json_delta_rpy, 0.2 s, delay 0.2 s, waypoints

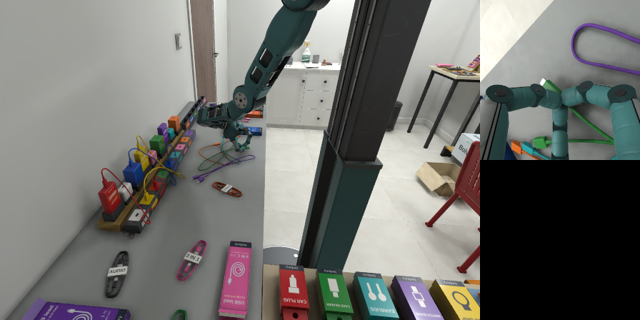R 223 -294 16, -46 -15 -88, 83 28 -48, 1, tips 0 -6 134, 9 5 137, -9 5 137. Base. Camera 210 721 580, 3 -85 -53, -100 -4 1

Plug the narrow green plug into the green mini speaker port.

{"arm": {"position": {"x": -0.6, "y": 0.5, "z": 12.2}, "rotation": {"roll": -0.1, "pitch": 0.1, "yaw": 0.0}, "grip": 0.00, "thumb": {"thumb_x": 0.0, "thumb_y": 3.1, "thumb_z": -1.9}, "index": {"index_x": -8.8, "index_y": -5.3, "index_z": -6.7}, "middle": {"middle_x": 9.0, "middle_y": -5.4, "middle_z": -6.7}}, "base": {"forward": 0.1, "left": 0.0, "turn_left": 0.0}}
